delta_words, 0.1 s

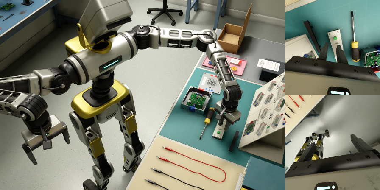R -318 806 553, 0 100 0, -76 0 -65, 110. L 355 1083 869, 0 100 0, -58 0 81, 26. Base. Camera 2005, -2 71 70, 100 2 0

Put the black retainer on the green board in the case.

R right 0 L right 32 down 6 near 35 ccw 16 B500500500
